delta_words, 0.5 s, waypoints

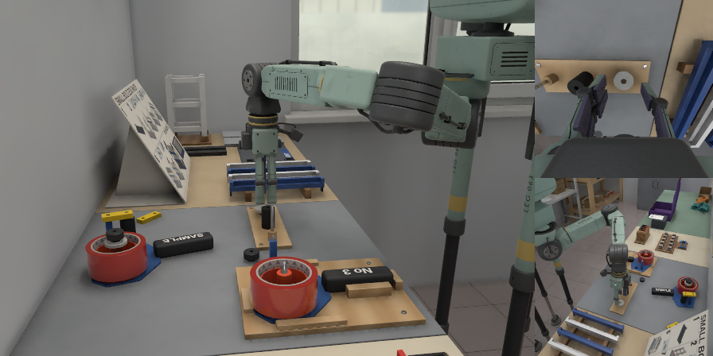R -10 343 1000, 0 100 0, -14 0 99, 55. Base. Camera 406, 0 30 95, 100 1 0

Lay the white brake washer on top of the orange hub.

R down 26 tipaway 0
